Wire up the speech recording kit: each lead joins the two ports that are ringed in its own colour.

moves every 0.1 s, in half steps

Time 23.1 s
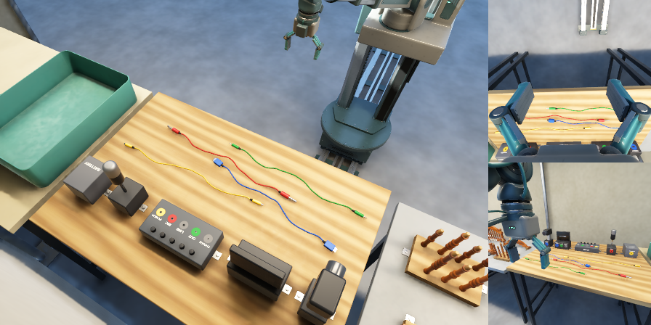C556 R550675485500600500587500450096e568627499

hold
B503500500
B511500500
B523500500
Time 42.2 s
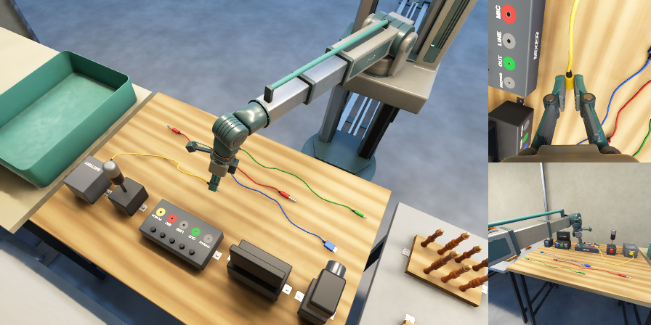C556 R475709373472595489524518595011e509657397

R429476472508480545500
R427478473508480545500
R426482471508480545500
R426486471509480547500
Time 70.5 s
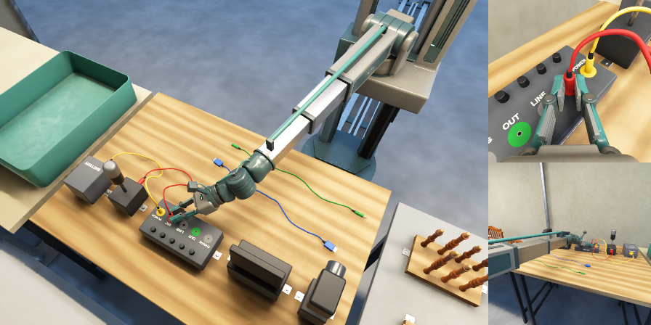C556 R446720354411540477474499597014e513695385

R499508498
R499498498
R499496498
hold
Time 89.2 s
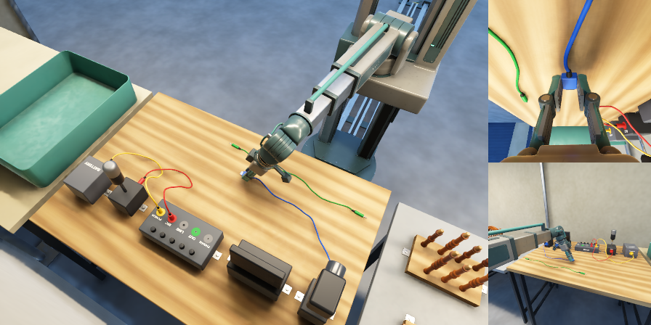C556 R503727394462591517460500408020e540676403

R546454446501450502500
R552462439500450500500
R556472435500448500500
R557478432500450500500
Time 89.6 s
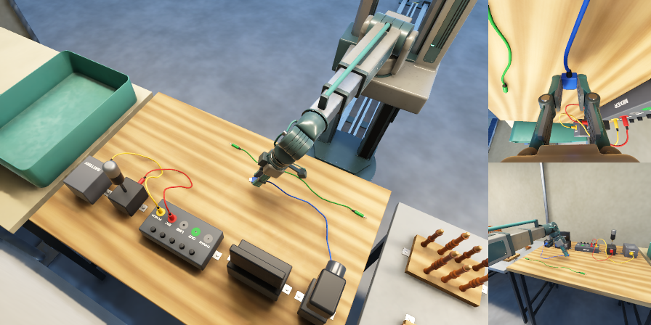C556 R511721384458591506487500401020e549670401

R556484430500448500500
R557490427500450500500
R556494426500450500500
R553498425500450500500
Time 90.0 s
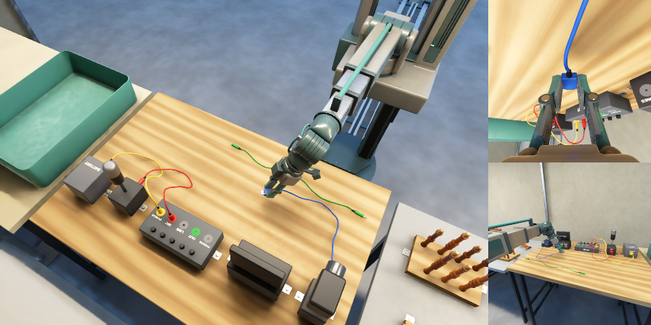C556 R519719374458591495512501401020e557668397

R552500423499448498500
R550502422499448498500
R549504420497448499500
R546508420498450501500
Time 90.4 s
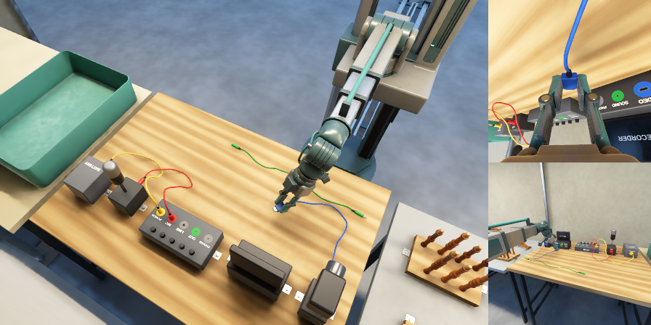C556 R529719359462591482544500410020e562668392

R541510420500450500500
R535512416500450500500
R528514415500450500500
R519516416499450498500
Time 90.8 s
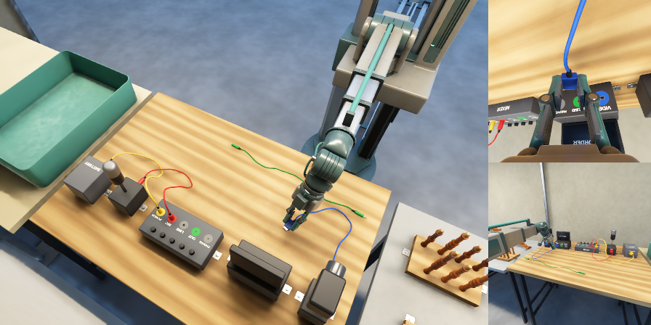C556 R534721348467591473565501424020e564670385

R510518420499450498500
R501516434499454498500
R495514451498458501500
R494508471500470500500
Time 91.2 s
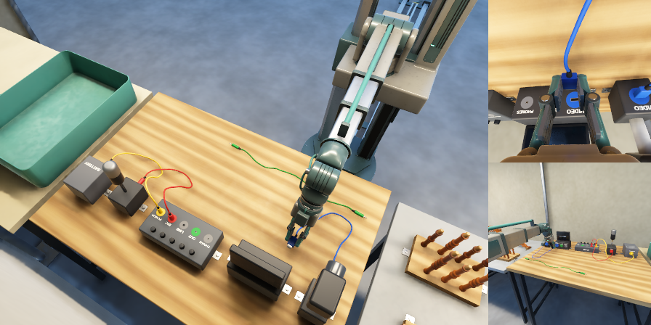C556 R535724335477591465584500446020e560672378

R495504487500482500500
R497502495
hold
hold
hold
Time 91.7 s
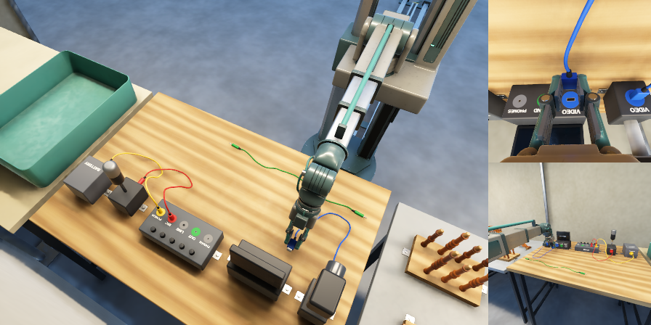C556 R534724334479591464587500450020e558673377

R490500481
R478500462
R470500448
R470502448
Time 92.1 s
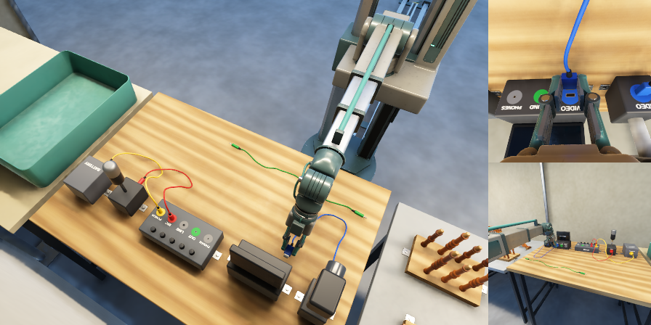C556 R531724328479591464587500450020e556673372

R475500457500498500500
R479500464
R481500467
R480500465
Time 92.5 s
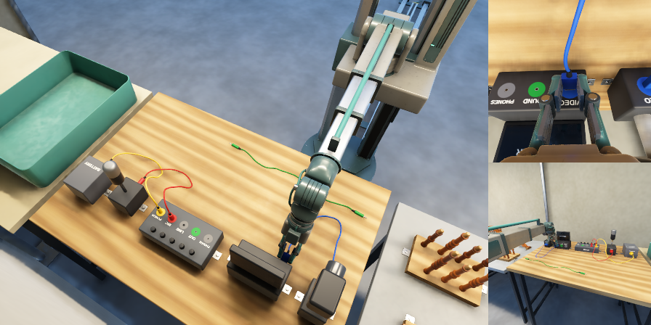C556 R528724324480591465587500451020e552673366

R482502466
R485502472
R494502489
R499502498
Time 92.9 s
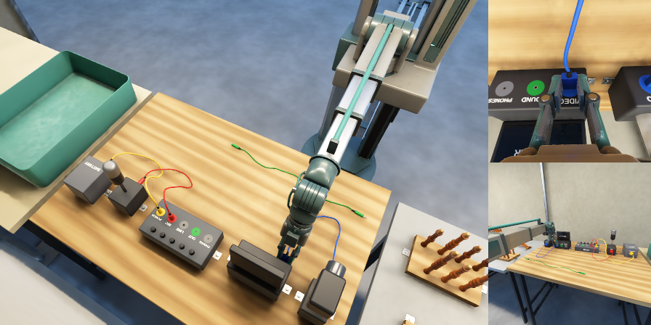C556 R528724323480592466587500451020e551672364

R501502502
hold
hold
R500500500500500500517
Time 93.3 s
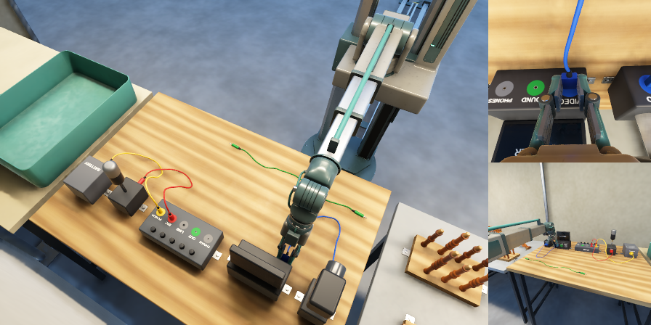C556 R528724323479591464587500451020e552673365

hold
hold
hold
hold
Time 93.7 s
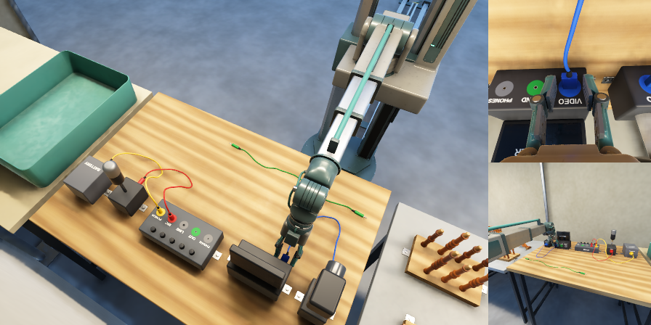C556 R528724323480591464587500451037e551673365

hold
R501496502
R505488506
R512472514500496500500
R525456525500488500500
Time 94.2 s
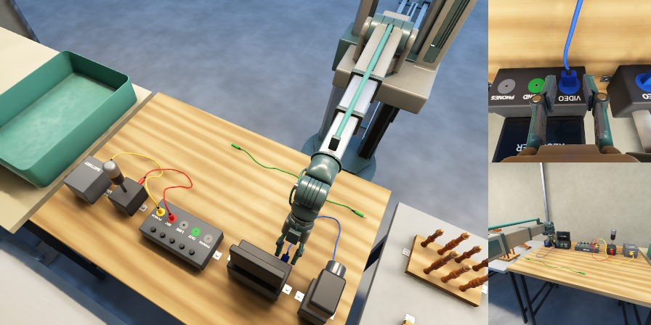C556 R529722324480591464588500452037e552671366

R539444536500478500500
R552442543500466500500
R563448546500456500500
R570456547500450500500
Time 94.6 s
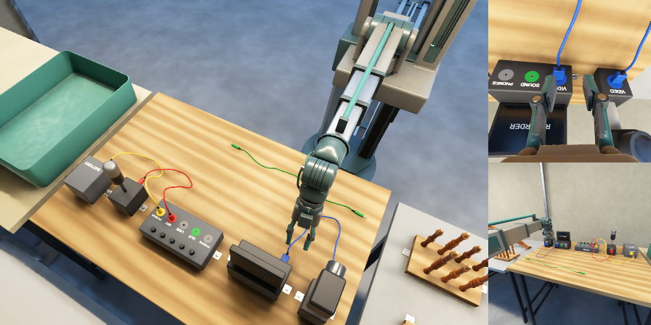C556 R537713331487591460595500469037e556663374

R575464549500450500500
R578472550500450500500
R582478549499450498500
R582484549499450498500
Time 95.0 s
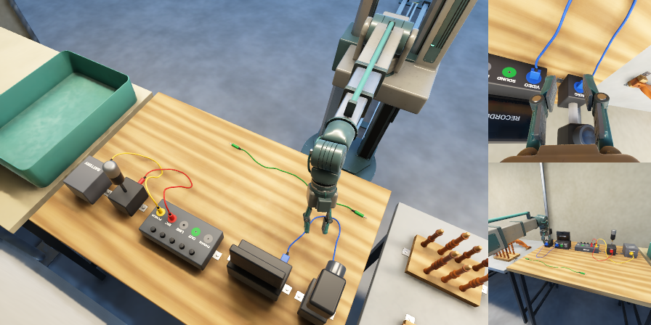C556 R550708339499591458600500497037e562659383

R584492549499450498490
R586496548500450500500
R586500548500448500500
R586504548500448500500
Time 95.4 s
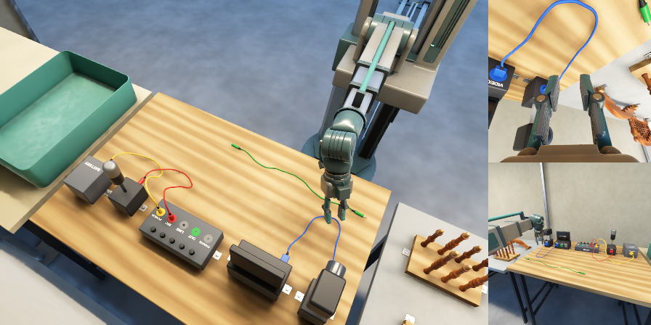C556 R562707346509591459597500522029e569658391

R586510548500448500500
R586516548500450500500
R585524546499450498500
R582532545501450497500
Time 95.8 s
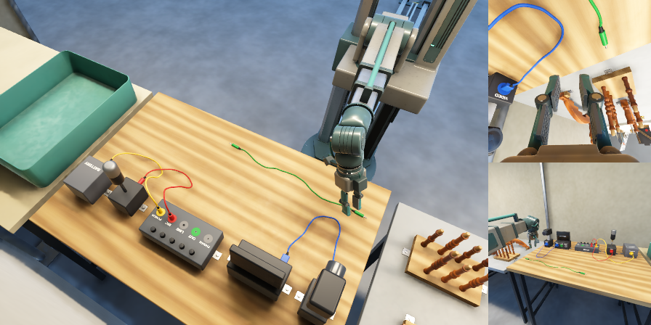C556 R578710355522591464585500552027e576660397

R575540540502450499500
R566550535500450500500
R552550527500452500500
R535548520500456500500
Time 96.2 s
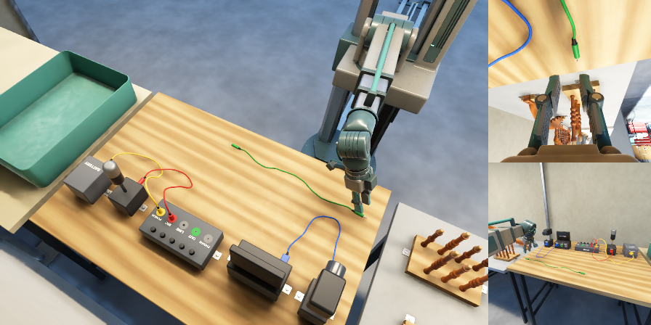C556 R589718360531591471567500574027e581667399

R519536510500466500500
R507522505500476500500
hold
R500504500
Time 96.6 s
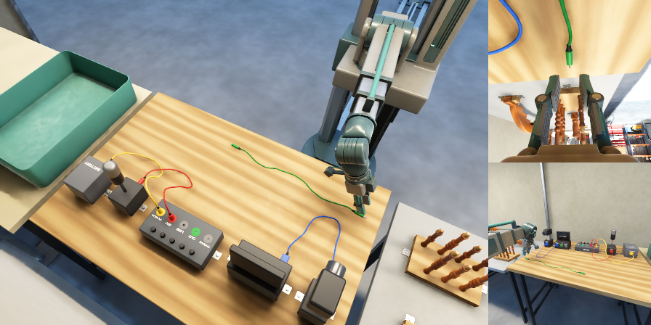C556 R590722361534591476557500582027e581670398

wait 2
R500500500
hold
R500502500
R500514500
R498528501
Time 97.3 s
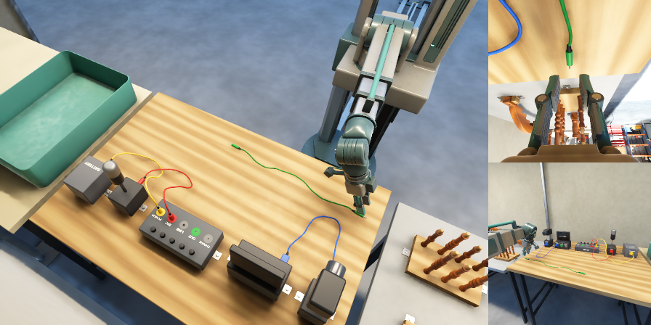C556 R590722361534591476557500582027e581671398

R498542501
R498550501
R498550501500502500500
R500542500
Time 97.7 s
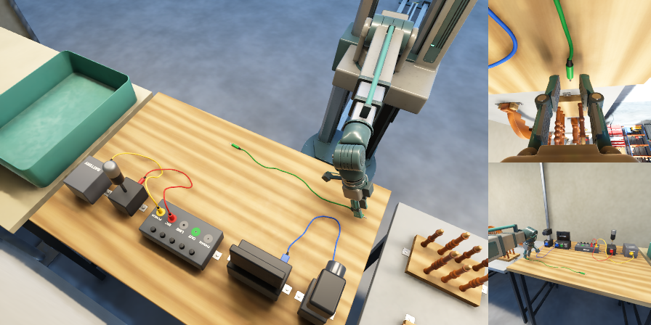C556 R590730361535591476557500582027e581677398

R500526500
R500512500500500500500
R500504500
R500502500500500500473
